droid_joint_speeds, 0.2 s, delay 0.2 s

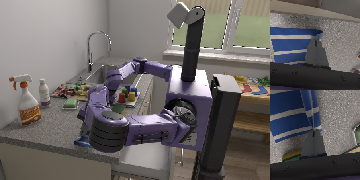R joints 90 33 95 117 33 112 -43, 473 -51 978, 38 -1 -92, 92 -2 38, 3. L joints 116 52 67 126 -75 -86 9, 476 156 978, 38 -1 -93, 92 -2 38, 2. Torso joints 731. Base. Camera 102 903 1555, 18 -90 -41, -98 -21 4

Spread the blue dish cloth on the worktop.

[-0.03, 0.03, -0.12, 0.25, -0.24, -0.01, 0.24, 0.95, -0.01, 0.09, -0.11, 0.29, -0.38, 0.02, 0.28, 1.00, 0.000, 0.000, 0.000, 0.00]
